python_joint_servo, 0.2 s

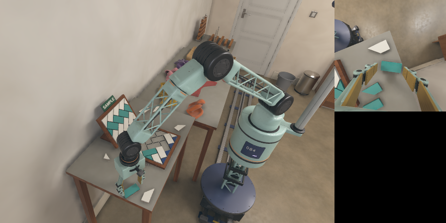R joints 41 55 85 -1 41 -101, 703 -582 56, -2 1 -100, 88 -48 -2, 98. Torso joints 227. Base. Camera 1214 -274 1084, -73 -23 -65, -38 92 10
arm.servo_j([0.709, 0.967, 1.479, -0.015, 0.717, -1.771])
arm.gripper.move(0.098)
torso.move(0.227)
base.move(0.000, 0.000, 0.000)

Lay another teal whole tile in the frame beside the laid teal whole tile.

arm.servo_j([0.711, 0.967, 1.495, -0.001, 0.676, -1.782])
